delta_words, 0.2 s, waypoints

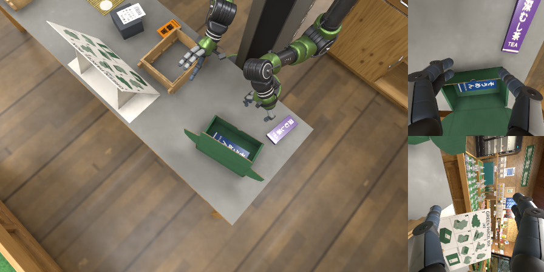R -15 903 514, -58 28 -76, -19 -96 -20, 126, tips 0 -75 146, 12 73 147, -12 73 146. L 262 1016 410, 0 100 0, 69 0 -72, 80, tips 0 49 146, 12 -48 147, -12 -48 147. Base. Camera 1167, 5 96 28, 100 -5 0

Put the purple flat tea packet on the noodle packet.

R near 1t500501499i500500500m500500500 L left 1 near 1 open 1t500500500i500500500m500500500 B473550492
